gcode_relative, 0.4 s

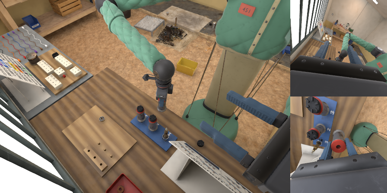R 589 -184 175, 0 0 -100, -89 -45 0, 41. L 839 92 637, -18 -98 -10, -95 15 26, 60. Base. Camera 1029 100 888, -45 -41 -79, -62 78 -5

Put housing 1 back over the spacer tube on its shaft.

T1 G91 G1 X52.0 Y49.9 Z49.7 A0.0 B0.0 C0.0 S31.4
T2 G91 G1 X0.9 Y0.7 Z-0.6
